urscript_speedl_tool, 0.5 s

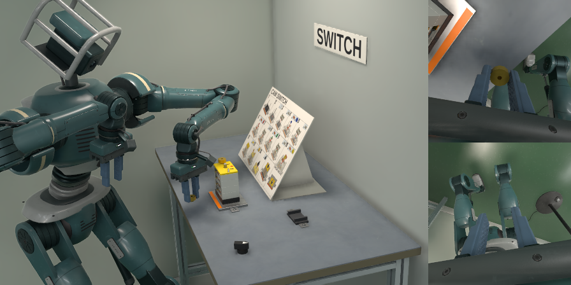R -309 563 1289, -14 99 9, -57 -1 -82, 33. L -121 734 1504, 0 100 0, -71 0 -70, 25. Base. Camera 1586, -2 35 94, 100 7 0

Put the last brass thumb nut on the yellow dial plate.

speedl(in_tool([0.000, 0.000, 0.000, 0.00, 0.00, 0.00]), a=5) # right
rq_move(178) # right
speedl(in_tool([0.023, -0.040, -0.212, 0.00, 0.01, -1.03]), a=5) # left
rq_move(254) # left
set_base([0.000, 0.000, 0.000])
